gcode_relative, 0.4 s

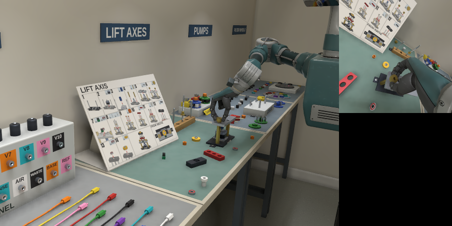R 433 -35 119, -2 0 -100, 98 -21 -2, 18, tips 15 31 124, 24 64 126, 7 64 125, -10 43 55, -22 42 51. Base. Camera -11 1234 504, 45 -85 -27, -87 -48 5

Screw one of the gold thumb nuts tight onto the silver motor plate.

G91 G1 X0.8 Y0.1 Z0.7 A0.0 B0.0 C6.6 S24.0
M100 (thumb) -2.2 -9.6 2.0
M100 (index) 1.1 6.5 1.1
M100 (middle) 0.0 4.7 0.8
